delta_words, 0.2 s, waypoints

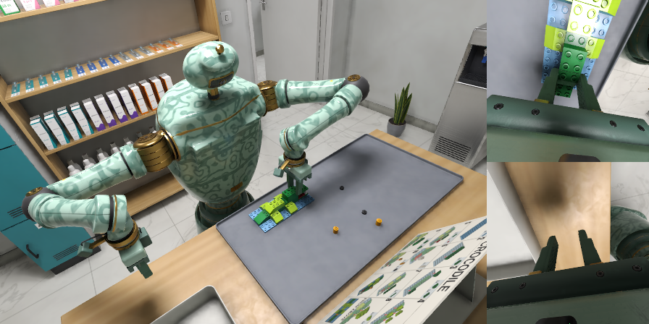R -334 605 369, 0 100 0, -56 0 83, 35. L 94 679 674, 0 100 -1, -56 0 83, 30. Base. Camera 1542, -8 62 78, 99 13 0

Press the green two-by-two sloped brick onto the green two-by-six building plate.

R right 0 tipaway 0 L right 0 tipaway 0 close 30 B500500500
